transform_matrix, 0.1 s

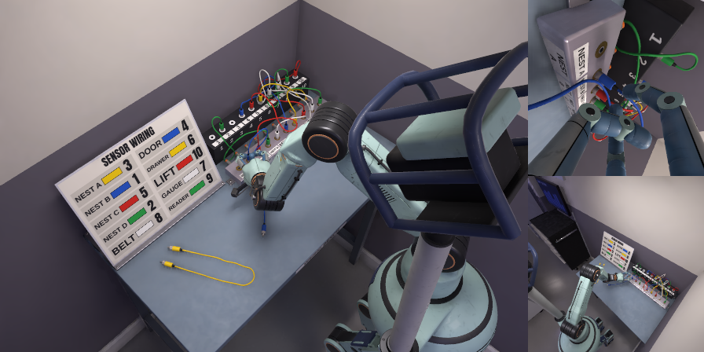R 590 31 78, 78 -48 -41, 35 -21 91, 26, tips 0 28 102, 15 9 146, -15 9 146. Base. Camera -89 673 1240, 41 -43 -80, -72 -70 0
matrix: 0.518 0.354 0.779 0.590 0.855 -0.206 -0.475 0.031 -0.008 0.912 -0.410 0.078; gripper: 0.026; thumb: 0.000 0.028 0.102; index: 0.015 0.009 0.146; middle: -0.015 0.009 0.146
base: 0.000 0.000 0.000

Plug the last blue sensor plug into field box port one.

matrix: 0.541 0.465 0.701 0.562 0.841 -0.315 -0.440 0.046 0.017 0.828 -0.561 0.090
